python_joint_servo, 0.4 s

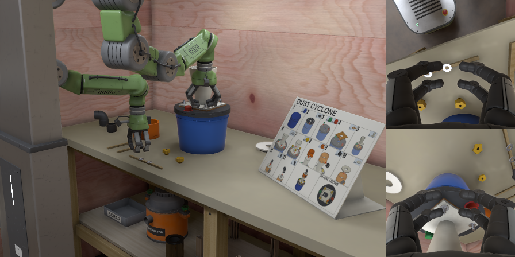R joints -16 8 50 48 48 -122 -84, 578 -30 204, 10 14 -99, -80 60 0, 27, tips 18 -21 131, 18 22 130, -18 21 130, -18 -21 131. L joints -20 -41 67 57 31 -100 -60, 360 99 39, 0 0 -100, 35 94 0, 25, tips 18 21 131, 18 -20 130, -18 -20 131, -18 20 131. Torso joints 819. Base. Camera -667 -1256 594, 67 69 -27, 72 -70 0
right.servo_j([-0.275, 0.141, 0.877, 0.841, 0.841, -2.130, -1.467])
right.gripper.move(0.027)
right.move_thumb(0.018, -0.021, 0.131)
right.move_index(0.018, 0.022, 0.130)
right.move_middle(-0.018, 0.021, 0.130)
right.move_ring(-0.018, -0.021, 0.131)
left.servo_j([-0.343, -0.712, 1.169, 0.995, 0.536, -1.748, -1.046])
left.gripper.move(0.025)
left.move_thumb(0.018, 0.021, 0.131)
left.move_index(0.018, -0.020, 0.130)
left.move_middle(-0.018, -0.020, 0.131)
left.move_ring(-0.018, 0.020, 0.131)
torso.move(0.819)
base.move(0.000, 0.000, 0.000)

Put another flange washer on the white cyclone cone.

right.servo_j([-0.293, -0.175, 1.006, 1.031, 0.854, -2.143, -1.369])
right.gripper.move(0.022)
right.move_thumb(0.018, -0.020, 0.129)
right.move_index(0.018, 0.015, 0.128)
right.move_middle(-0.018, 0.014, 0.128)
right.move_ring(-0.018, -0.014, 0.128)
left.servo_j([-0.368, -0.739, 1.154, 1.010, 0.524, -1.712, -1.037])
left.move_thumb(0.018, 0.020, 0.130)
left.move_ring(-0.018, 0.020, 0.130)
